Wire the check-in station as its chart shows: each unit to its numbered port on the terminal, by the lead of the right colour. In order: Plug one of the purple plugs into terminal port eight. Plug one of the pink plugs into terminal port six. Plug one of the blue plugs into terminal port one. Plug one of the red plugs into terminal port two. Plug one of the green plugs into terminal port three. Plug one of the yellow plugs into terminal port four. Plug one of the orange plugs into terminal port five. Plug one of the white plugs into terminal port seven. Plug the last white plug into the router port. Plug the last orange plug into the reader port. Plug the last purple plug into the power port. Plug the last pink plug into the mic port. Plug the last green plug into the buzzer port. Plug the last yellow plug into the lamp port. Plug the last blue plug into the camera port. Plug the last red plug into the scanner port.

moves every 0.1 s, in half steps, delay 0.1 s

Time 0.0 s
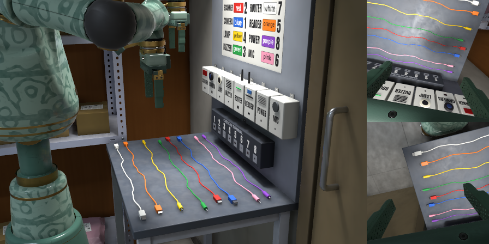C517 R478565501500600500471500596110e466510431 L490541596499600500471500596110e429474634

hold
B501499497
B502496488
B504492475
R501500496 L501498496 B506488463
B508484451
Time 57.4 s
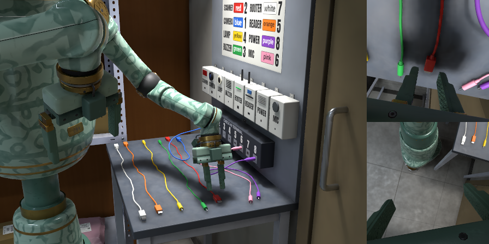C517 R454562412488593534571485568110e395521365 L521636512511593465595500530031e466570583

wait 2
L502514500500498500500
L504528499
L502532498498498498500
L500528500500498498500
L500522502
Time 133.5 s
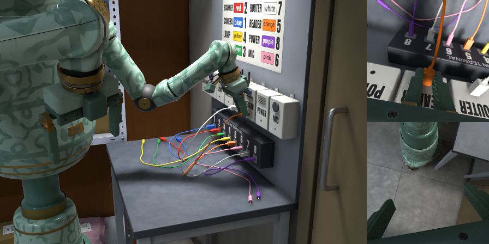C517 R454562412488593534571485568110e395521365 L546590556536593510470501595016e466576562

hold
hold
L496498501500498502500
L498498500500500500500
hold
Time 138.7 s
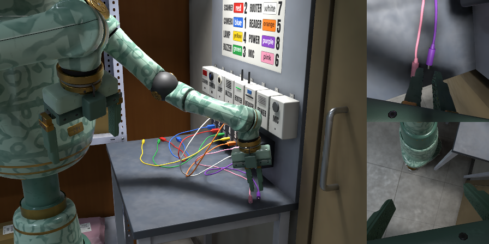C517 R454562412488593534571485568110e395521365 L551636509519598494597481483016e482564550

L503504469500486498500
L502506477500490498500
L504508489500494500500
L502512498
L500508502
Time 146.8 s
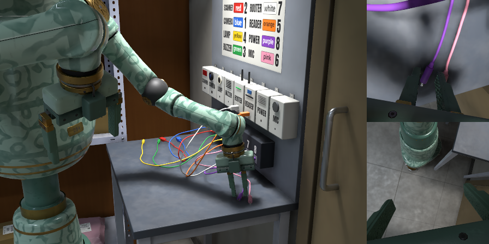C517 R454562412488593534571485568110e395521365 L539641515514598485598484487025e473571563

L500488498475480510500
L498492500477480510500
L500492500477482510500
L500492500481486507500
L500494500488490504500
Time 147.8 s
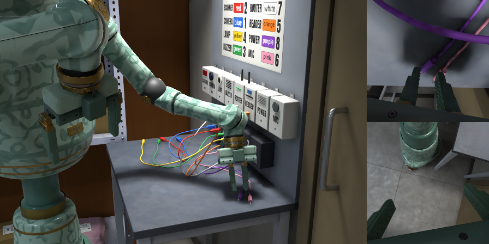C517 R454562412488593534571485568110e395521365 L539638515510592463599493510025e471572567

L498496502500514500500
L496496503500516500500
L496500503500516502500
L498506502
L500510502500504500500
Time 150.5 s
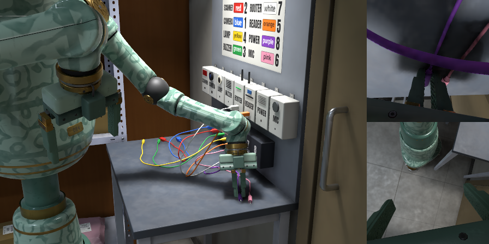C517 R454562412488593534571485568110e395521365 L539644515505592462600494498011e473571563

hold
hold
L495478497500498500500
L491452493500494500500
L486434490500488500500
L481428485500482502500
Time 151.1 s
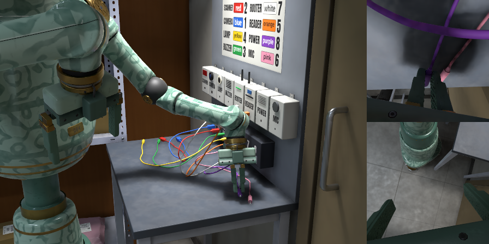C517 R454562412488593534571485568110e395521365 L538636513507592463600493502011e471571568

L473414472500470502500
L465400457500458502500
L462392452502450502500e490506502
L459388450503448504500e501504484
L460388452501448504500e512500472
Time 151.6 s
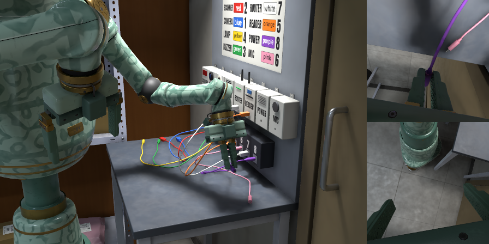C517 R454562412488593534571485568110e395521365 L529610503519593468592495539011e468573571

L463392458500446502500e518496465
L467408473502446502500
L472428490502446502500
L478454516500444502500
L482478541500444502500
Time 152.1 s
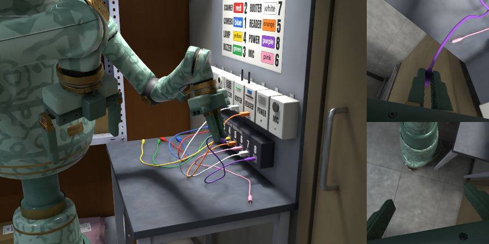C517 R454562412488593534571485568110e395521365 L521589499529593480563497578011e472572565

L493506568501444504500e479508530
L503526583499444504500e470512539
L518528584500444502500e474508537
L531520578500444502500
L549504565500444502500
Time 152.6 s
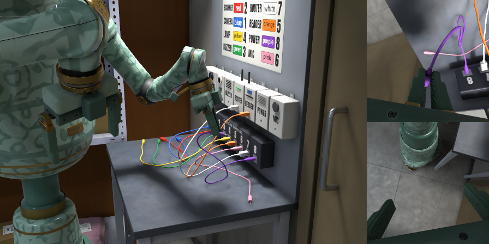C517 R454562412488593534571485568110e395520365 L523593518533594495518499598011e467573573

L562494555500446500500
L568486544498446500500
L567482536498450500500
L559484529500464500500
L550490522500480498500
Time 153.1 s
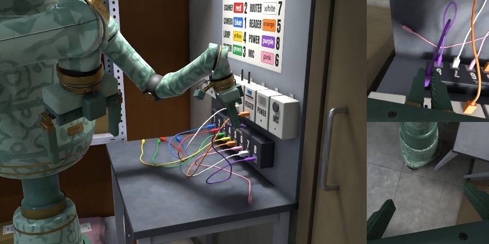C517 R454562412488593534571485568110e395521365 L540591530530595509474500596011e474569569

L545498517500492498500
L541500514
L526500508
L511500502
hold
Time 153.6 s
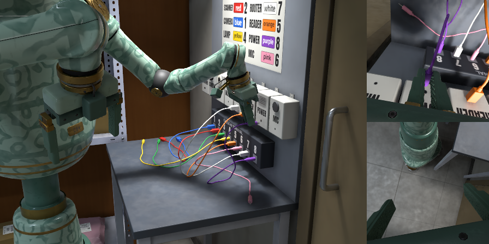C517 R454562412488593534571485568110e395521365 L548591532530595510470500595011e478565568

L498498500
hold
L501496504500500498500
L503492508500498498500
hold
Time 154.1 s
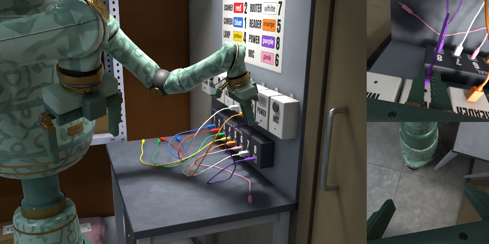C517 R454562412488593534571485568110e395521365 L548590533531595510470500595011e478565569

hold
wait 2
L502498502
L507498503
L509498505
L511498504
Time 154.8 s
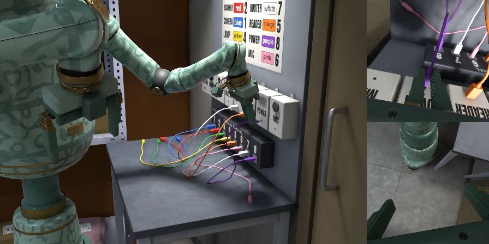C517 R454562412488593534571485568110e395521365 L549590534531595510469500595011e479565568

L511500504
L513500504500500498500
L513500504
L515500506
L519500505
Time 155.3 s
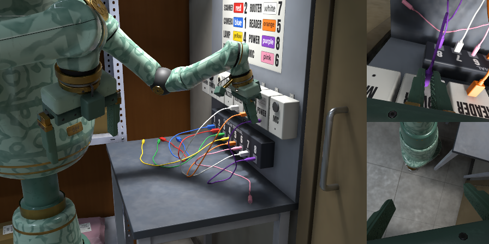C517 R454562412488593534571484568110e395521365 L551590534530595509469501595011e480564568

L519500507
L502502502500500500500
L502500502500500498500
hold
hold
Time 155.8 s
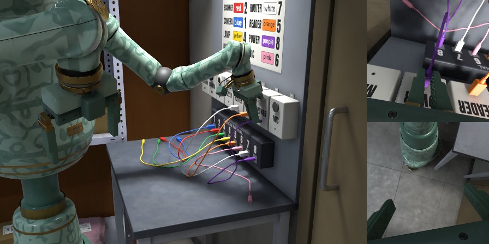C517 R454562412488593534571485568110e395521365 L552590534530595509469501595011e480564568

hold
hold
hold
L500498500
L496498501
hold
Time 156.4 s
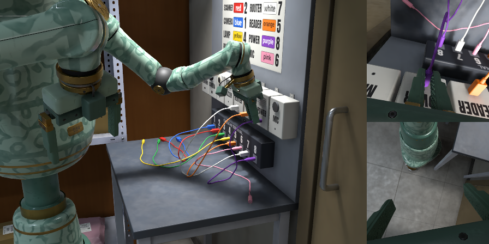C517 R454562412488593534571485568110e395521365 L552590534530595509469501595011e480564568

hold
hold
hold
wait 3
L496498501500500500512
hold
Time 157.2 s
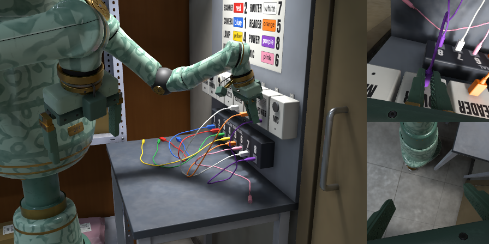C517 R454562412488593534571485568110e395521365 L552590534531595509470501595022e479564569

L498498500
hold
hold
hold
hold
L481482493
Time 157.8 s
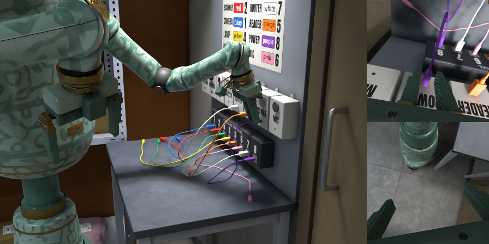C517 R454562412488593534571485568110e395521365 L552590534531595509470501595023e479564569

L467468485500502502500
L469474475502512502500
L480490465503524504500
L488506451503538506500
L492516440505548507500
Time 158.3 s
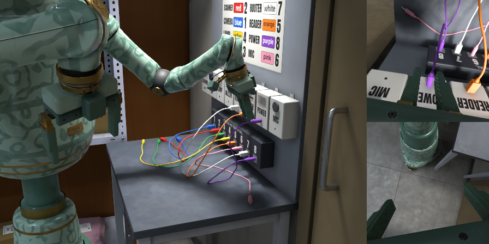C517 R454562412488593534571485568110e395521365 L546585528530595506481499598023e479565566

L493522434506554509500
L493522434504554510503
L490526439503554508500
L489528447503554508500
L489532459503554508500
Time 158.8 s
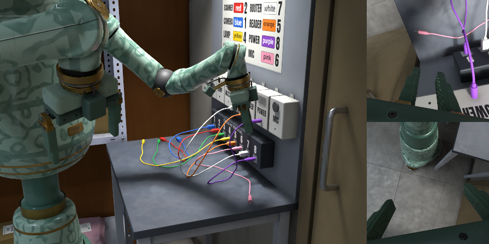C517 R454562412488593534571485568110e395521365 L544592512524597498529495595026e481564559

L487536468505554507500
L485542480507554505500
L484548490507554503500
L482554503507554503500
L478558516509554503500
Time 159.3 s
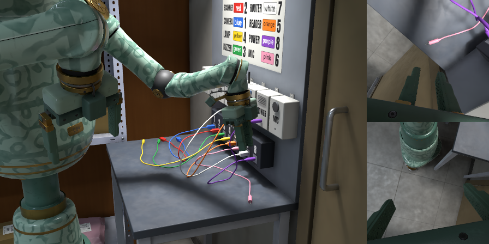C517 R454562412488593534571485568110e395521365 L540603505518598493571492570026e480565560

L478560524508554501500
L478560528506554501500
L482558527508554501500
L488554524509554503500
L496556513508554501500
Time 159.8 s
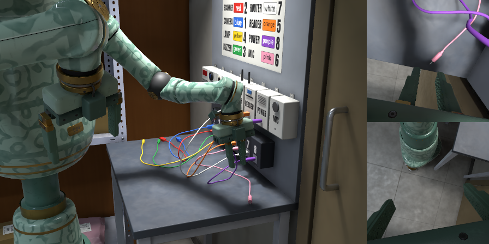C517 R454562412488593534571485568110e395521365 L535619511514599494596489527026e477567566

L508562501508554499500
L522554484506546499500
L536538474504536497500
L539532477502524498500
L534532484502514498500
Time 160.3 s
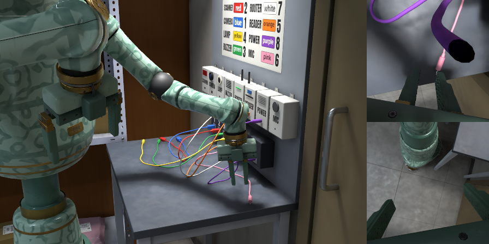C517 R454562412488593534571485568110e395521365 L540632509512599494598487486026e480565557

L521520492
hold
hold
hold
hold
